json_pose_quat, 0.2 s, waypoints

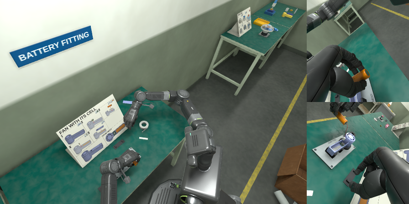R 509 -200 140, 2 18 -98, 13 98 18, 8, tips 15 30 124, 15 62 125, 6 44 75, -10 40 66, -21 39 60. L 391 20 140, -11 -24 -97, 39 88 -26, 16, tips 16 -30 124, 24 -60 126, 6 -61 125, -10 -43 56, -22 -42 51. Base. Camera 217 429 1177, 16 -65 -74, -94 -32 8
{"right": {"position": [0.509, -0.200, 0.140], "rotation": [0.006, 0.064, 0.994, 0.091], "gripper": 0.008, "thumb": [0.015, 0.030, 0.124], "index": [0.015, 0.062, 0.125], "middle": [0.006, 0.044, 0.075], "ring": [-0.010, 0.040, 0.066], "little": [-0.021, 0.039, 0.060]}, "left": {"position": [0.391, 0.020, 0.140], "rotation": [0.029, -0.206, -0.970, 0.129], "gripper": 0.016, "thumb": [0.016, -0.030, 0.124], "index": [0.024, -0.060, 0.126], "middle": [0.006, -0.061, 0.125], "ring": [-0.010, -0.043, 0.056], "little": [-0.022, -0.042, 0.051]}, "base": [0.000, 0.000, 0.000]}

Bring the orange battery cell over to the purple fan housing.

{"right": {"position": [0.506, -0.114, 0.138], "rotation": [0.002, 0.009, 0.995, 0.101], "middle": [0.007, 0.044, 0.074], "ring": [-0.009, 0.040, 0.066], "little": [-0.021, 0.039, 0.059]}, "left": {"position": [0.391, 0.019, 0.141], "rotation": [0.026, -0.204, -0.970, 0.128], "gripper": 0.002, "thumb": [0.017, -0.047, 0.119], "index": [0.022, -0.050, 0.122], "middle": [0.006, -0.055, 0.122], "ring": [-0.011, -0.042, 0.056]}, "base": [0.000, 0.000, 0.001]}
